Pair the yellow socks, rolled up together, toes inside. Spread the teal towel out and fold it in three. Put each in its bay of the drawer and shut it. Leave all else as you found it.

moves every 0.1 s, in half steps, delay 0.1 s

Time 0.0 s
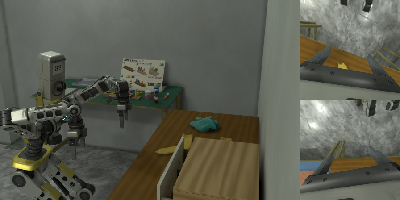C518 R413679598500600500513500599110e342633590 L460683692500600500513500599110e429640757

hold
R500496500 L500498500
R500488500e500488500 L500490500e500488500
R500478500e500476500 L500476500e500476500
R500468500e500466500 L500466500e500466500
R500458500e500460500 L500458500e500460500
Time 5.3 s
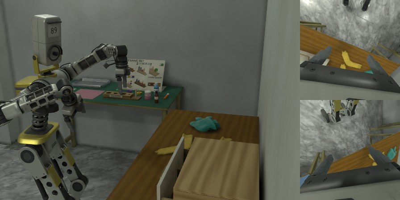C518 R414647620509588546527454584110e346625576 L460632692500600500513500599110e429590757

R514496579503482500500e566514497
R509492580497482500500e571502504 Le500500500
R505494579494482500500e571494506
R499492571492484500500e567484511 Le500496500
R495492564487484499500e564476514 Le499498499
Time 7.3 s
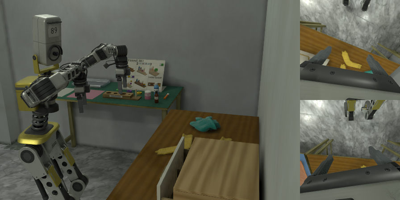C518 R410646659503600501496499600110e385598591 L460632692500600500513500599110e429590757

hold
L499500499
L497500494497498503500
L493502487493494504500
L487504479487490507500
L478504471481486512500e503504508
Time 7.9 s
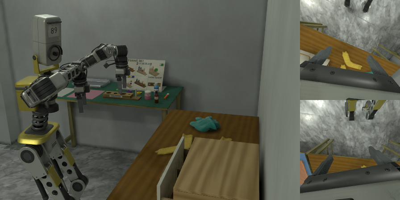C518 R410646659503600500496500600110e385598591 L459633690498600496510504599110e430590757

L472502463476482516500e503504511
L466498454474476522500e503506511
L460494446470470529500e505508513
L456486442467466535500e505508515
L453474439466460542500e505510518
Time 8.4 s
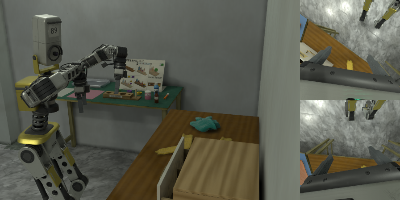C518 R410646659503600500496500600110e385598591 L451633680484595474489525596110e430592759

L451462435465454552500e506512520
L453448433465452560500e506514520
L460434437467448570500e506514522
L469422443470444582500e506516525
L482412450471442591500e505514527
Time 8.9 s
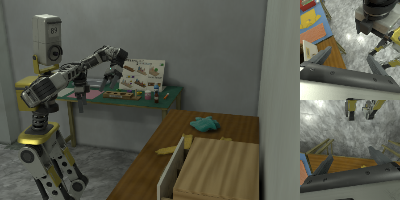C518 R410646659503600500496500600110e385598591 L438619661461562432430529566110e432595766

L497404456476442601500e504516528
L517400467479444610500e504516528
L538404481481446617500e501514531
L555416494484446619500e498510534
L567432508487450622500e495508537
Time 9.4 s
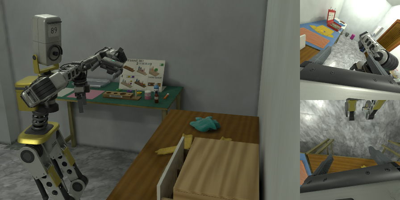C518 R410646659503600500496500600110e385598591 L442594652473507404415451521110e432598773

L573450519487452622500e494504536
L576474530488454621500
L573496539491456618500
L568520548491456615500
L557542554493454612500
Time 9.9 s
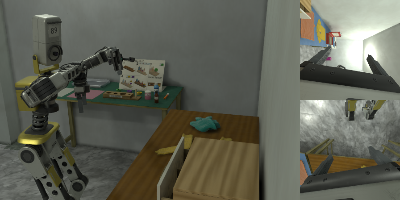C518 R410646659503600500496500600110e385598591 L461586660521492403502400509110e429598783

L544562561495454608500
L529578568497452602500
L512592575500452599500e483496533
L495596578503450593500e481490532
L478598581505450588500e481494529
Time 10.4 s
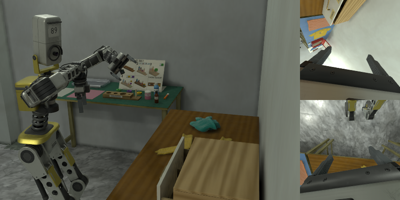C518 R410646659503600500496500600110e385598591 L469605678554527420576444532110e425597793

L464598584508450579500
L453594588512452572500
L445584588515454566500
L439576585517456558500
L437566581518458550500
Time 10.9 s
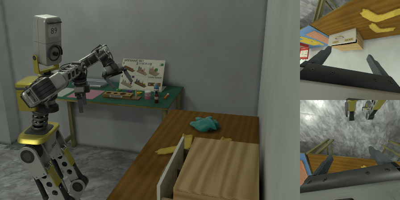C518 R410646659503600500496500600110e385599591 L457630701550571449575494566110e420597801

L437554578521460545500
L440544572521466539500e492502514
L444536565521470531500e493504513
L452528557518474525500e493502510
L460520548515480519500e493502510
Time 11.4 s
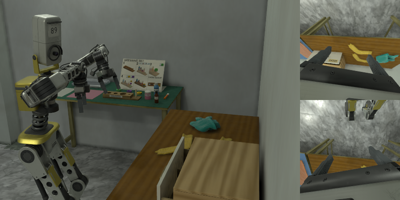C518 R410646659503600500496500600110e385598591 L442642719534591476552504585110e417598804

L467514538513484515500
L475510529512488511500
L486506517507494507500
L495502509
hold
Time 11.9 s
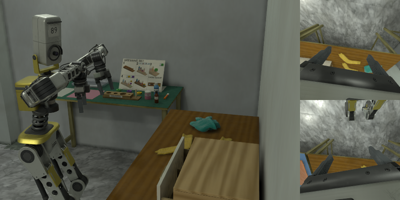C518 R410646659503600500496500600110e385598591 L434646728524596490539500592110e416597806

L500500500500500500500
hold
hold
B501500503
B504500511
B508500522
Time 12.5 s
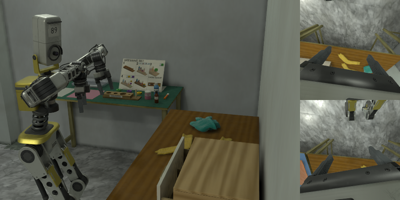C518 R410646660503600500495500600110e386598591 L434646729524597490538500592110e416598806

R501500501 B512500533
B515501543
R501500501 L500500500500498500500 B518501552
B521501560
R501500501 L500500503 B524501567
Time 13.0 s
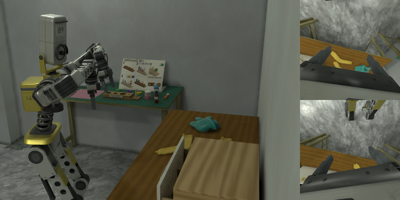C518 R427646672503600501478500598110e415598600 L437646744526597495521500598110e406597817

B526502572
R500500503 B527502576
B528502579
B528502580
B528502579
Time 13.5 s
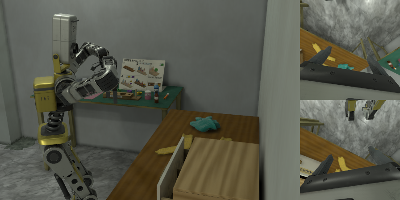C518 R448646697503600502451500587110e457598625 L438646769526597502492500600110e386598830

B527502577
B526502573
B524502567
B521501561
B518501553
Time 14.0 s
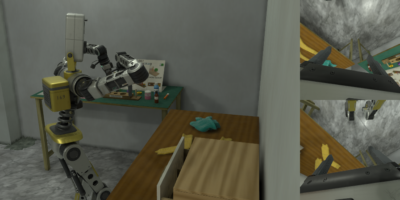C518 R460646722502600502432500573110e483598651 L432646790525597508468500595110e370598836

L500500497 B515501544
B512500534
R501500499 B508500524
B505500512
R500500497 L501500499 B506500503
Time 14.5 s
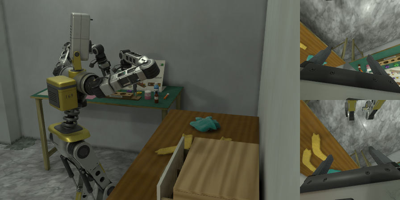C518 R464646737502600503422500563110e499598673 L427646801523597512456500590110e357598838

B516500500
B532500500
B545500500
B550500500
B546500500
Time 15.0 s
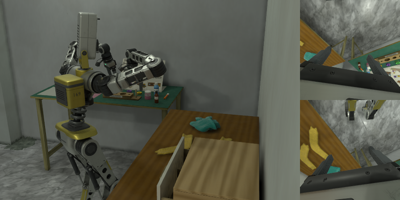C518 R475646747502600503422500563110e507598681 L438646810523597512456500590110e366597846

B536500500
B519500500
B506500498
B501500491
B503500481
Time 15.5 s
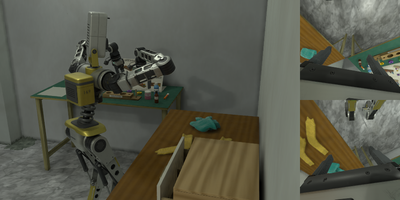C518 R484646754502600503423500564110e519598690 L449646818523597511457500590110e380597857

B507500470
L503500500500502500500 B511500461
R500500497 B514499453
B517499445
B519499438
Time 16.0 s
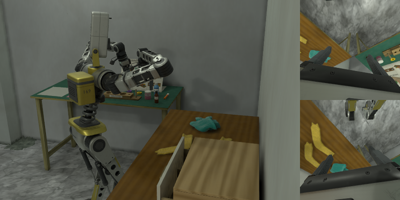C518 R491646745502600502434500575110e515598677 L466646814525597507472500596110e403597863

B520499432
B521499428
L501500499 B522498424
B522498420
B523498418
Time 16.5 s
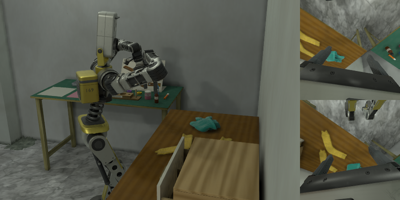C518 R500646727503600502457500590110e504598655 L494646801526597500499500600110e447597864

B523498418
B523498420
B522499422
B521499425
B520499429
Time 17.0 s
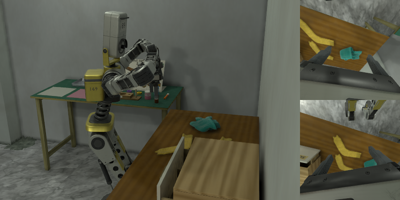C518 R503646707503600501485500599110e486598636 L519646778525597493529500596110e493597853

B519499434
B517499441
B515499448
L499500501 B512499456
B510500465
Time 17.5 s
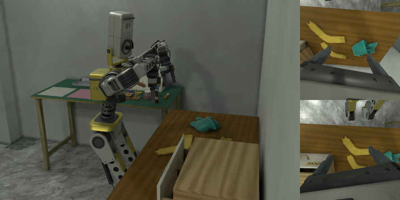C518 R502646691503600500506500600110e470598626 L533646758523597488548500588110e523597836

B507500475
B505500484
R501500501 L500500503
hold
hold
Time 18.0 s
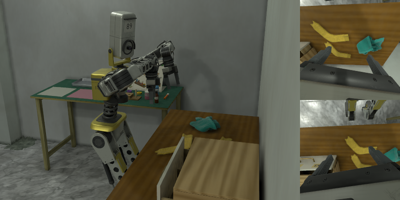C518 R501646688503600500512500599110e466598624 L535646753522597486553500585110e530598832

hold
hold
R513514498500496500494 L517514491506518497494
R527532495500492500484 L535530483513538493484
R544550492500490503500 L556548473519556488500
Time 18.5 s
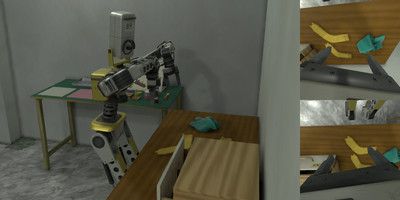C518 R504649687503600500509500600094e468600624 L539649751523597487564495577094e532599830

R553560490500486503489 L570560467524572484489
R559566490499484501500 L577566462525582482500e530526457
R561568491500482500488 L581568461525584482488e527526457
R562570490500482500500 L582568459526586481500e526528455
R562570490501484501491 L582570459526586481491e523528455
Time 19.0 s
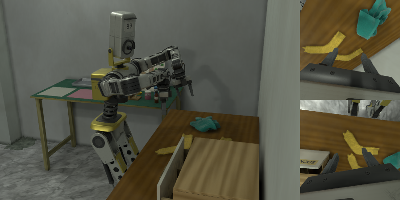C518 R519667685501600500494500600071e477609626 L559666741530595491595471511071e540607818

R562570490501486501500 L581570458528586479500
R562570490500488500494 L581568458528586479493
R561572488500490500500e534530519 L582570457528586479500
R561572491500494500495 L584572458529584481494
R562572490 L582572459531584479500
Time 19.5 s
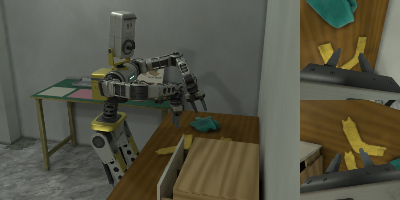C518 R534684682499600500484499599051e485616630 L579683731537592489572464441049e544614807

R562574490499500499496 L581572458531584479495
R562574490 L581572458529584478500e505540436
R561572491500500497495 L581570458530584476495
R559570490 L578566458529580478500
R556566490e534536540 L571566460529576481497
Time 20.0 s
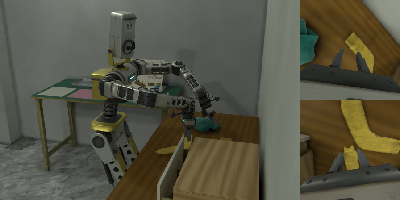C518 R552706679500600500483500599042e496630640 L602705719544588483494484401039e546628787

R548562493500500500500 L560562466524564484500
R537556496 L547556473518550487500
R521548498 L529546484510530490500
R507538498500500500497 L513538493504512496500
R501532499500500500497 L504530498
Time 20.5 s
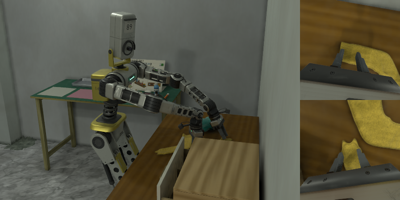C518 R560720678499600500483500599040e501638648 L612719714545587479456501410036e541644773

R500528500 L501528499497500500500e485520481
R500520500 L500520500
R500508500500500497500 L500508500
hold
hold
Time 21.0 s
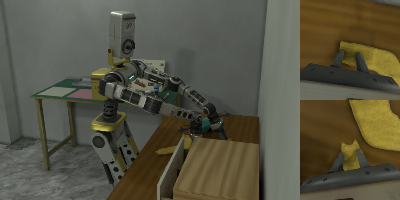C518 R561724678501600500483500599039e501640649 L612722714545586478456500410036e539647770

hold
hold
R497506500499500501490 L498504496501500501490
R497508500499500501490 L497504492501500501490
R497508500501500501490 L494504489500500500490
R496508499501500501490 L493504487500500500490
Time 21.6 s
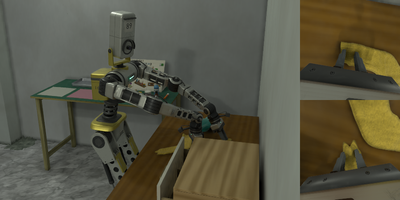C518 R561724678500600500483500599027e501640649 L612722713545586478456500410016e538647769

R494508497499500501490 L493504487500500500492
R494508497499500501490 L493506487499500501492
R494508497499502501492 L496504493500500503495
R496508499 L498504496501500501500
R496508499501500501495
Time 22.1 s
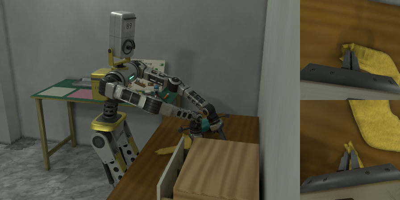C518 R560724678501600500484500599008e501640648 L611722710545586478456500410002e537647767

hold
hold
R496508499499500501500
R496506499
R493488499 L493486502500500503500
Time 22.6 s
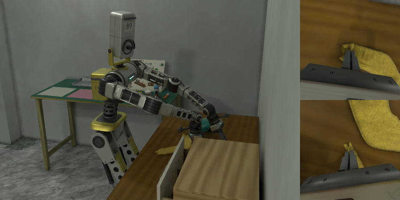C518 R560723678501600500483500599003e501640648 L611722710546586478456501410002e537647767

R487464499 L486460503502498504500
R486438500500498500500 L483436506502498504500
R482424502 L478426506500498506500
R467426500501496501500e479452467 L462428511503496511500e521432539
R452436499500494503500 L442438514506492517500e515434534
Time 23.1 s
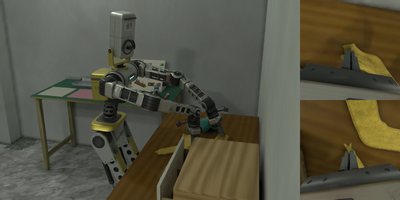C518 R556710678501600500482500598003e497631641 L606709711542588480458500409002e544633778

R431458498499492501500 L418460519508488524500e509448534
R416482498500488500500 L400486524511486529500e506468528
R409498497501486501500e472492471 L390500526512486534500e503478523
R408504496501488501500e449498458 L386508527512486534500e502486521
R412510497500488500500 L393514529511486532500e502494518
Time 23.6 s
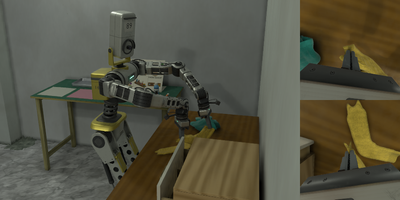C518 R536703678500600500472500596003e485625629 L582702717522597491468499405002e545624786

R418520500500490500500 L400524527511488529500e502506513
R435534505501492501500 L421538522508490521500e502514507
R449552510 L440554520505494515500
R462560514500496503500 L457560520502496510500
R468560514 L467562518502498507500
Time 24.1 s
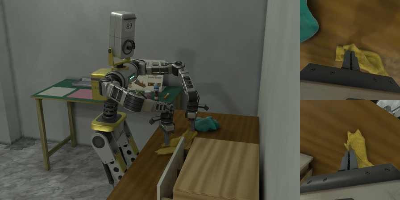C518 R518712678500600500466500594003e479630625 L560712723503600499476500403002e546628789

R474552513500498500500 L472554518502498504500
R479542513501498499513 L478542515501498501514
R487522507 L488522513
R494506503500500500520 L496508513500500500524
R500498500 L503498511
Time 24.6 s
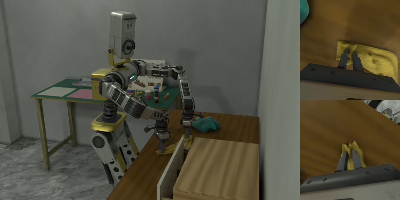C518 R512722681500600501465499594030e479635626 L555722728500600500478500403030e546633791

R500496500500500500512 L503496511500500500512
R501488499 L503494511
R500478500 L502490510500500500503e502486507
R501456501e496472493 L502486507
R500436500 L502480507500500500503
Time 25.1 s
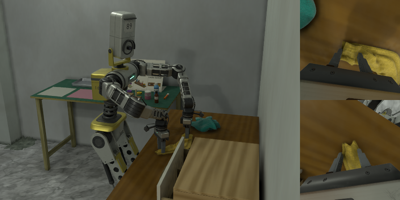C518 R512719681500600501465499594044e478632625 L555721730500600500478500403048e546630793

R500424500 L502476507
R500422500 L502476507
R500432500 L502480504
R500448500 L502486504
R500472500 L500492503
